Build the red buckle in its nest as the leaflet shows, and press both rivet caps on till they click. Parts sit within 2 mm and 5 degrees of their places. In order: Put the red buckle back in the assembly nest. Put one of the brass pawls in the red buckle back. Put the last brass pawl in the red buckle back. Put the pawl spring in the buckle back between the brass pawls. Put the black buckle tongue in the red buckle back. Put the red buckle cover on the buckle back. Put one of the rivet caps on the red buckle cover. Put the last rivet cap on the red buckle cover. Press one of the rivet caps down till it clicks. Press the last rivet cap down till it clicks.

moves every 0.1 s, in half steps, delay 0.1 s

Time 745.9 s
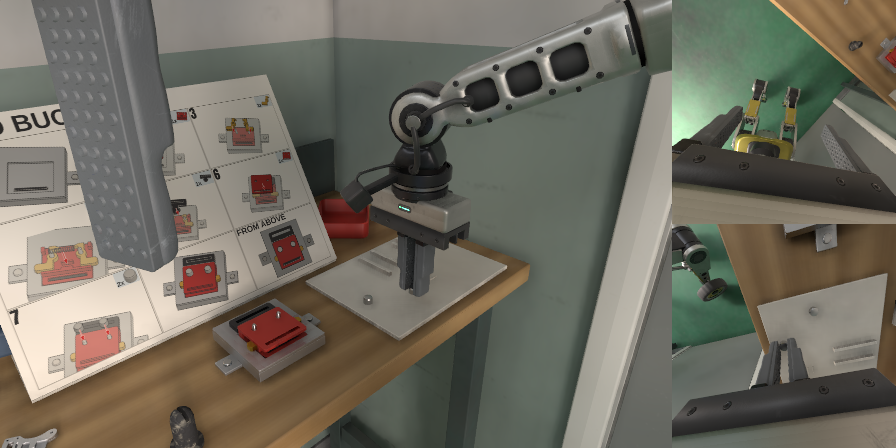C525 R524581382500600500433500575011e584499352 L482514268500600500544500590110e454471202

R443496480500528500500e463506516
R425500475500536500500e436490518
R411498473500542500500
R402498469500544500500
R398500469502546502500
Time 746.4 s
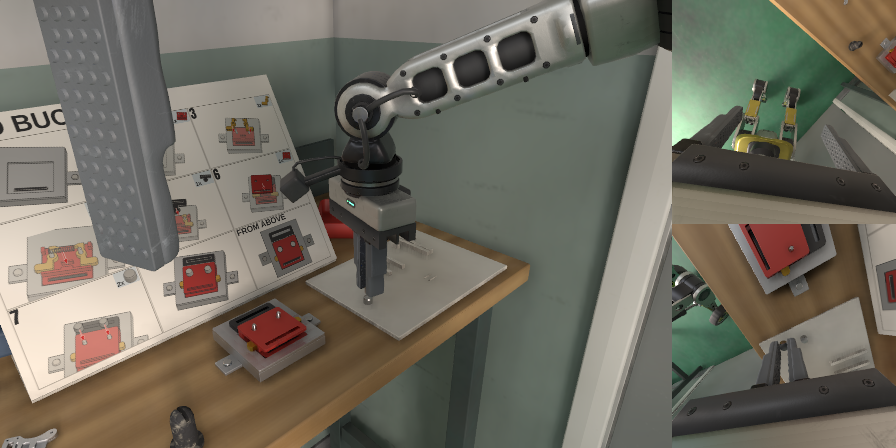C525 R507578377501600500456500590011e571496355 L482514268500600500544500590110e454471202

R396500466502548502500
R402498467500546502500
R416498472500538502500
R437502479500530502500
R460504487500518502500
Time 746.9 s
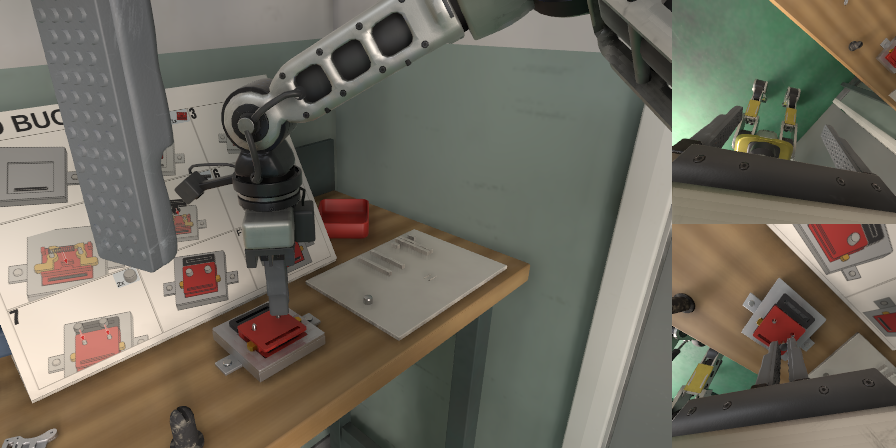C525 R482578368501600500495500600011e543489353 L482514268500600500544500590110e454471202

R481506495500510500500
R494504499
hold
R500500502
hold
hold
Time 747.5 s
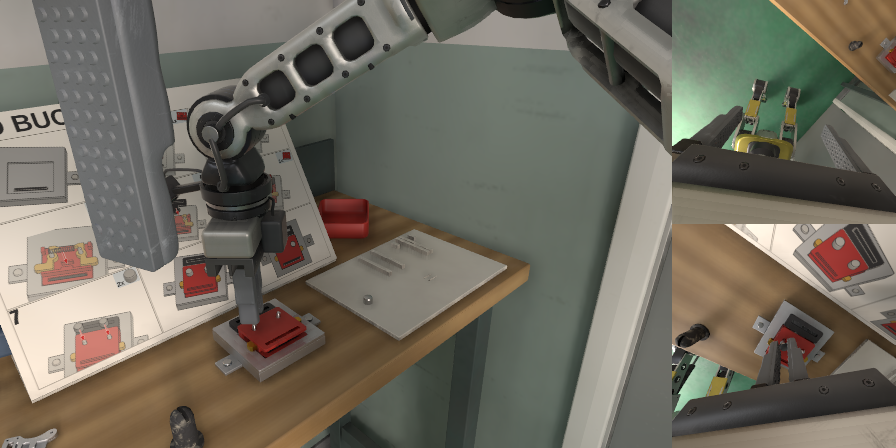C525 R476580366500600500505500600011e537490351 L482514268500600500544500590110e454471202

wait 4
R500502500
R500504498
R500506498500498500500
R500508500
R500510500
R500510500
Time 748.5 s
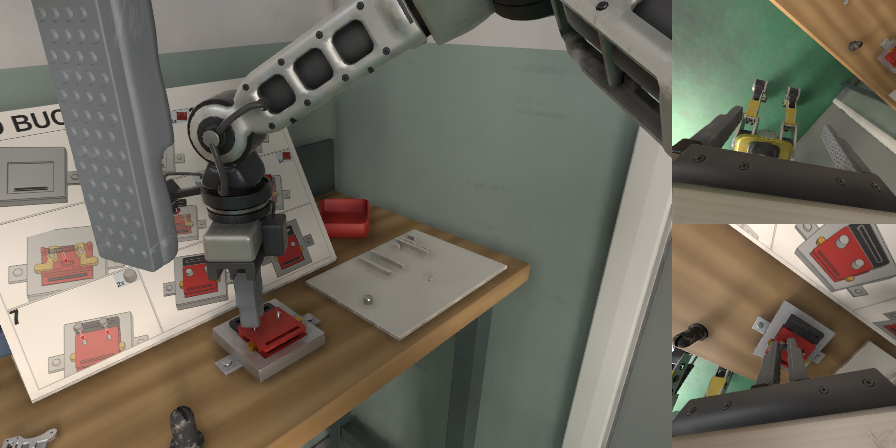C525 R476581366500600500504500600011e537490352 L482514268500600500544500590110e454471202

R500508500
hold
R500502500
hold
hold
R500500500500500500519
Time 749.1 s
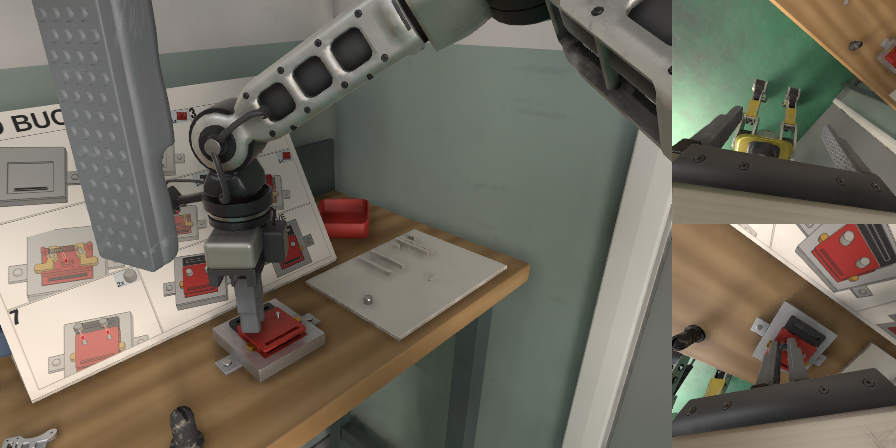C525 R476582366500600500504500600011e537491352 L482514268500600500544500590110e454471202

hold
hold
hold
R500498500
R500490500
R502484500
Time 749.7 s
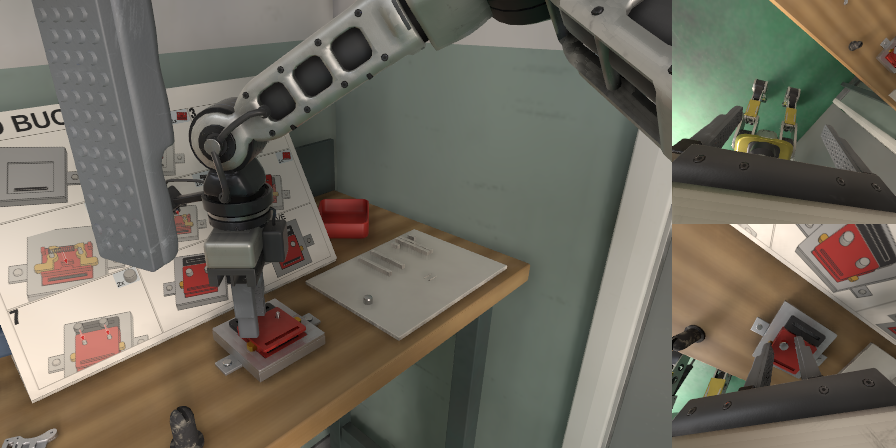C525 R476582366500600500504500600030e537491352 L482514268500600500544500590110e454471202

R506480503
R515484509
R533492520
R554498531
R572500543
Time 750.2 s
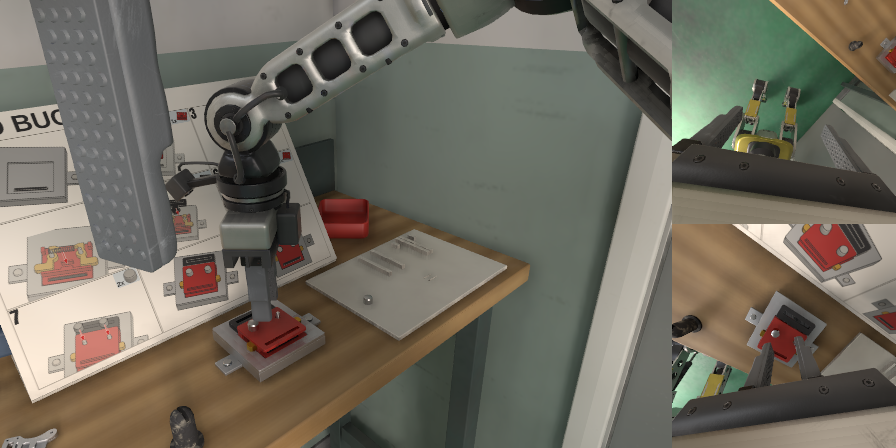C525 R481578369500600500504500600030e541489352 L482514268500600500544500590110e454471202

R583500547
R587502549
R583502549
R574502543
R559508534
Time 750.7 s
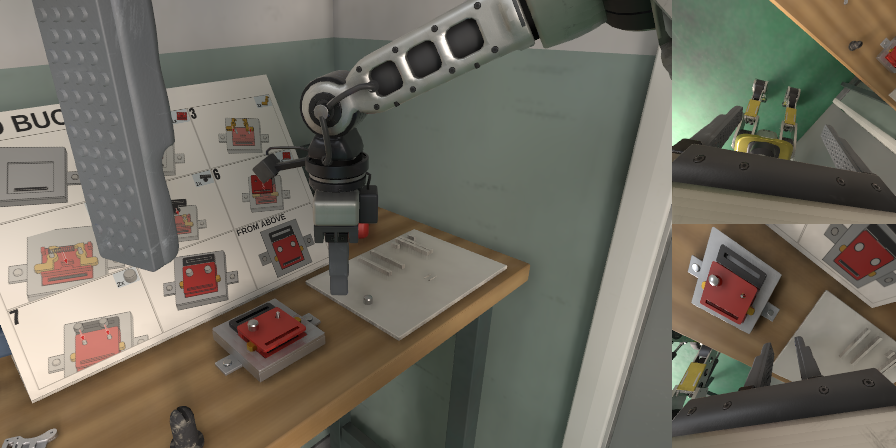C525 R503578382500600500504500600030e561493355 L482514268500600500544500590110e454471202

R537520520
R520528512
R507524505
R502516502
hold
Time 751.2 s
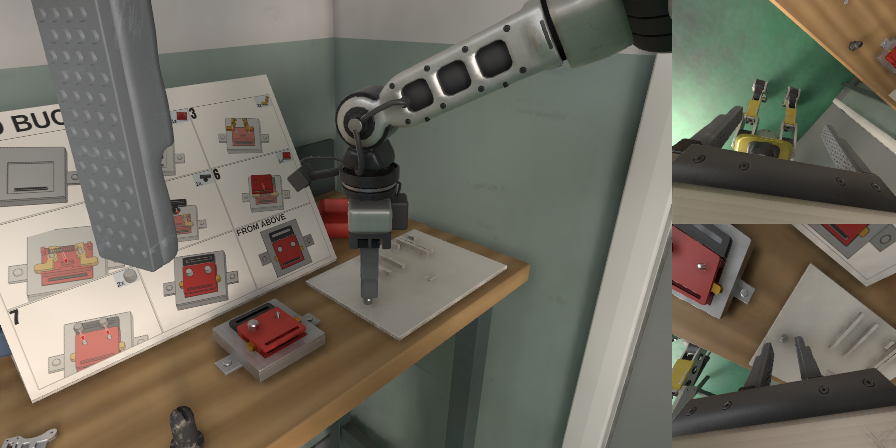C525 R510584386500600500504500600030e568497356 L482514268500600500544500590110e454471202

hold
R498500500
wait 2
R500506500500500500491
R498512500
R498516500
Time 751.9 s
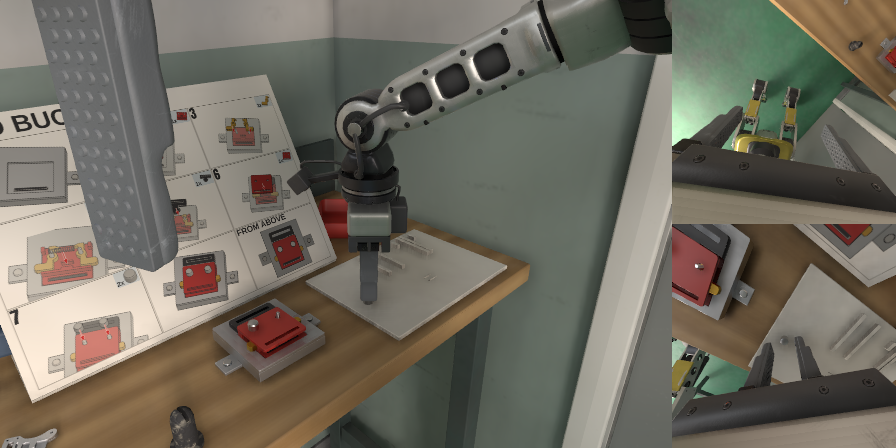C525 R510585386500600500504500600029e567497356 L482514268500600500544500590110e454471202

R498514500
R500510500
R500508500
hold
hold
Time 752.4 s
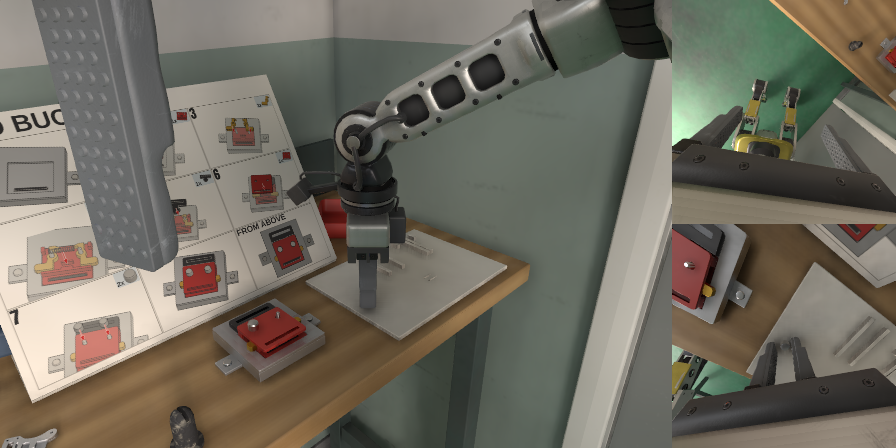C525 R510588386500600500504500600021e566498357 L482514268500600500544500590110e454471202

hold
R500500500500500500479
hold
hold
hold
R500490500
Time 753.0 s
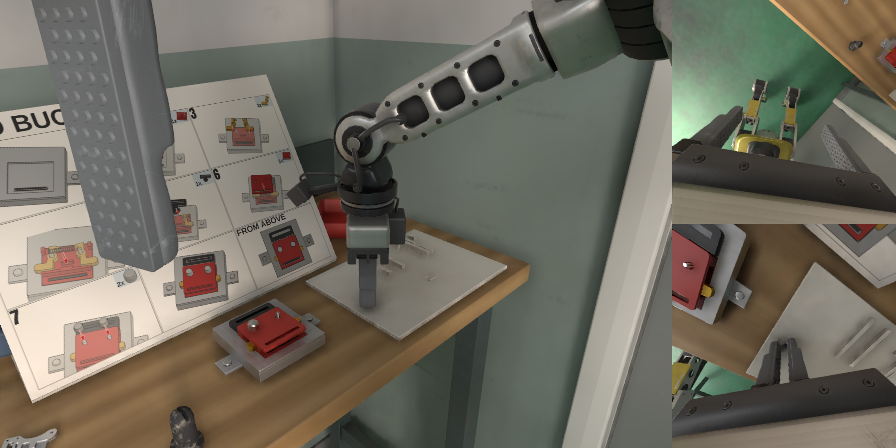C525 R510588386500600500504500600011e566498357 L482514268500600500544500590110e454471202

R500472500
R498458500
R494456497500502500500
R478466488500506500500
R455482478500512500500
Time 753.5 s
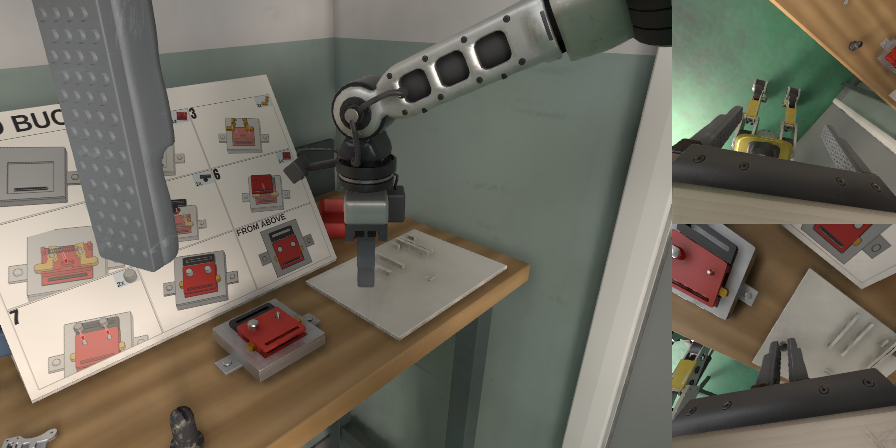C525 R509580386500600500505500600011e568496356 L482514268500600500544500590110e454471202

R437496467500518500500
R422500460500522500500
R418500458500524500500
R420500460500522502500
R437502467500516502500
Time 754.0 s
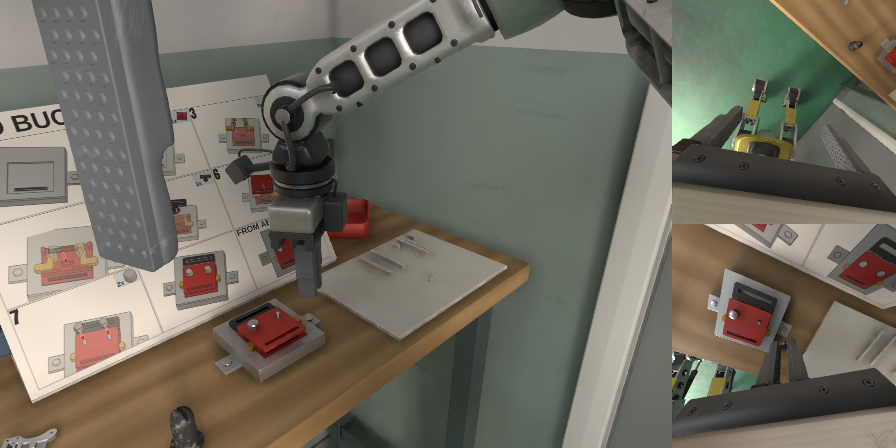C525 R490578376501600500523500597011e552490354 L482514268500600500544500590110e454471202

R461504479500510502500
R481506491500506500500
hold
R498502500
hold
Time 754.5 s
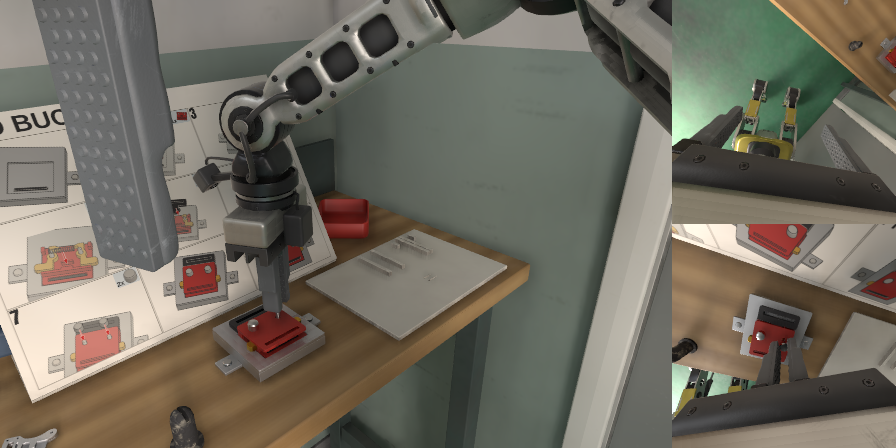C525 R482580372500600500530500595011e542489352 L482514268500600500544500590110e454471202

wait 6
R500502500
R500504500
R500508500
R500508500
R500510500
R500510500
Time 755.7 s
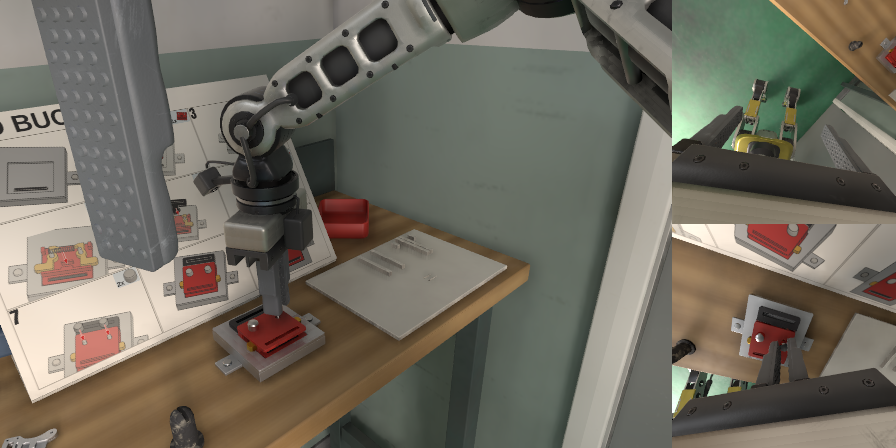C525 R482581372500600500530500595011e542490353 L482514268500600500544500590110e454471202

R500508500
hold
hold
hold
R500500500500500500510
R500500500500500500506
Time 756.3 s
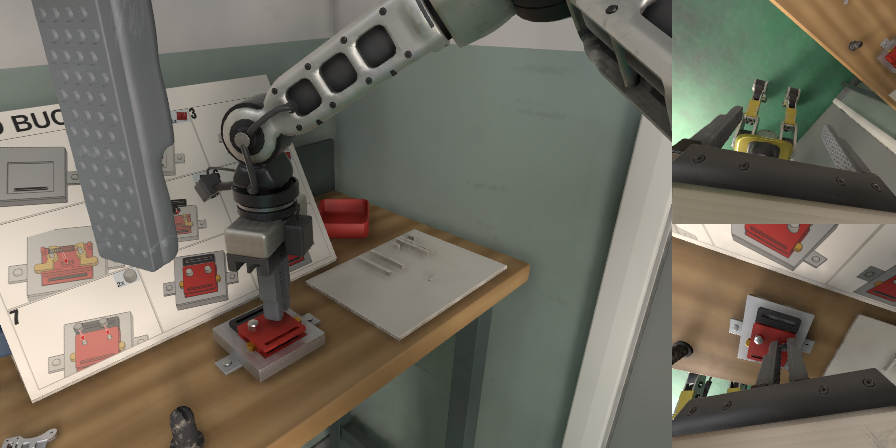C525 R482583372500600500530500595011e541490353 L482514268500600500544500590110e454471202

hold
hold
R500498500
R500492500
R500490500
R502490500
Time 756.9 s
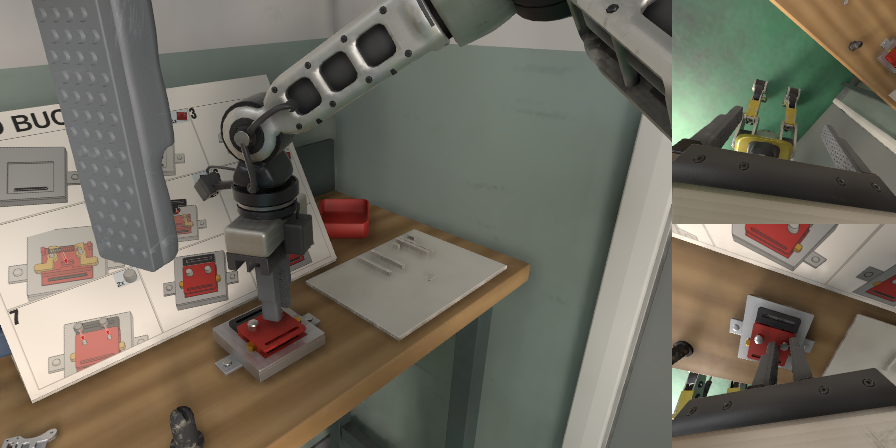C525 R482582372500600500530500595017e541490353 L482514268500600500544500590110e454471202

R502492500
hold
hold
hold
R500500500500500500483
hold
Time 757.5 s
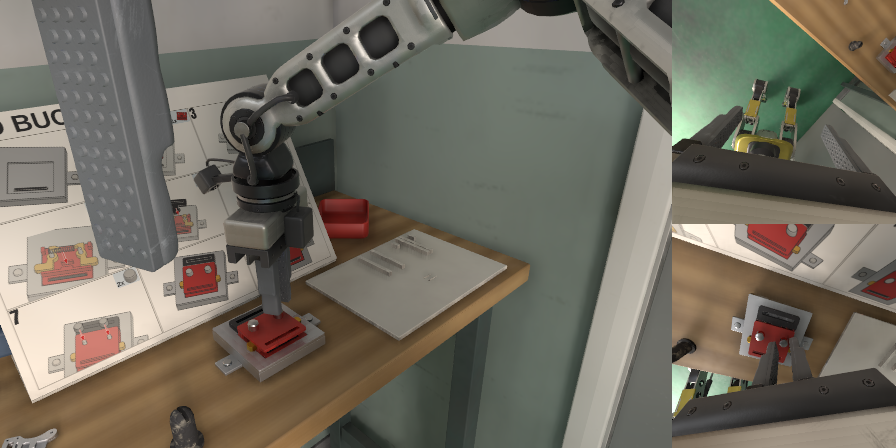C525 R482580372500600500530500595017e542489353 L482514268500600500544500590110e454471202

hold
hold
R500504500
R500510500
R500516500
